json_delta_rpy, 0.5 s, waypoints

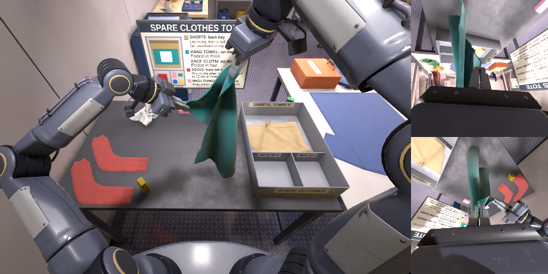R 483 -73 548, 27 27 -93, -71 71 0, 3. L 516 70 405, 37 -63 -69, 92 33 19, 3. Base. Head 0 49. Camera 51 1 785, 66 0 -75, 0 -100 0

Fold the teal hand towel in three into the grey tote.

{"right": {"position": {"x": 10.1, "y": -14.6, "z": 1.8}, "rotation": {"roll": -11.3, "pitch": -7.4, "yaw": 11.6}}, "left": {"position": {"x": 4.7, "y": 8.5, "z": 29.1}, "rotation": {"roll": 9.9, "pitch": -4.4, "yaw": -0.4}, "grip": 0.02}, "base": {"forward": 0.0, "left": -0.1, "turn_left": 0.0}, "head": {"pan": 0.1, "tilt": -0.1}}
